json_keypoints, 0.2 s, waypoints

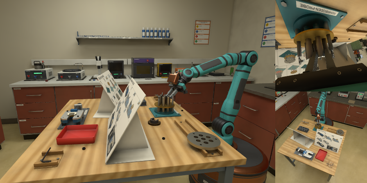R 536 289 966, 56 59 -57, -73 69 0, 23. Base. Camera 587 1414 1262, 15 -96 -23, -99 -15 0
{"arm": {"points": [468.5, 217.9, 1035.3, 551.6, 274.5, 966.5, 520.5, 303.8, 966.3]}, "base": [0.0, 0.0, 0.000]}

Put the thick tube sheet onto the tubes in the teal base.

{"arm": {"points": [455.6, 211.6, 1068.4, 539.1, 269.2, 1000.8, 508.3, 298.8, 1001.4]}, "base": [-0.2, -0.1, 0.000]}
